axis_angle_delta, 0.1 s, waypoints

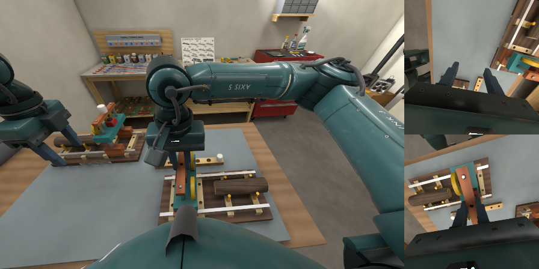R 318 24 225, -1 1 -100, 3 100 1, 19. L 378 319 240, 0 0 -100, 100 -1 0, 58. Base. Camera 112 -8 511, 73 -7 -67, -10 -100 0

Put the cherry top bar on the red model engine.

right position: 0.0 0.0 -0.4; rotation: 0.06 -0.98 -0.18 0.1; gripper: 2.9
left position: -0.1 0.0 0.0; rotation: 0.43 -0.73 0.52 0.8
base: 0.0 0.0 0.0
